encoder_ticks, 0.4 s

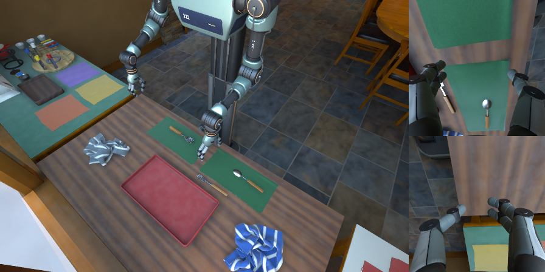R joints -28 37 102 34 -71 8, 267 -407 871, 0 0 -100, 100 0 0, 40, tips 0 -29 145, 12 27 147, -12 28 147. L joints -13 -2 96 -2 -82 -12, 340 227 846, 1 0 -100, -98 20 -1, 114, tips 0 67 145, 12 -64 146, -12 -65 147. Torso joints 920. Base. Camera 827 569 1724, -49 -38 -78, -61 79 0
1724,2467,3212,2434,1237,2134,40,0,-29,145,12,27,147,-12,28,147,1900,2027,3137,2028,1117,1914,114,0,67,145,12,-64,146,-12,-65,147,920,0,0,2048

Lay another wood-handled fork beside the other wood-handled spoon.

1724,2467,3212,2434,1237,2133,40,0,-28,145,12,27,147,-12,28,147,1938,2070,3096,2071,1127,1942,99,0,60,146,12,-56,146,-12,-57,147,920,0,0,2048
